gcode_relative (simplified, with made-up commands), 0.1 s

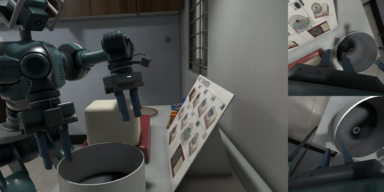R 485 -287 149, 24 -8 -97, 34 94 1, 35. L 554 -78 199, 24 -7 -97, -25 -97 0, 36. Base. Camera 876 -594 379, -47 86 -20, 88 47 -5

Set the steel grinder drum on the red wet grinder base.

T2 G91 G1 X0.5 Y-0.6 Z-8.7 A-0.3 B0.1 C-0.7 S32.9
